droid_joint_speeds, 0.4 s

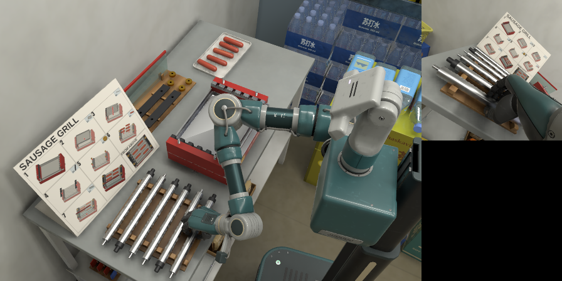R joints 86 -1 -116 116 -145 103 -48, 419 118 28, 26 -3 -96, 95 -14 26, 23, tips 15 28 124, 21 66 125, 4 67 125, -12 66 122, -27 67 110. Torso joints 623. Base. Camera 214 621 1196, 18 -58 -79, -95 -30 1

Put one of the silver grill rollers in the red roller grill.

[0.00, 0.01, 0.00, 0.01, 0.00, 0.00, 0.00, 0.95, 0.001, 0.031, -0.009, -0.002, -0.019, -0.004, 0.000, -0.012, -0.004, 0.000, -0.005, -0.002, 0.000, -0.003, 0.000, 0.000, 0.000, 0.000, 0.000]
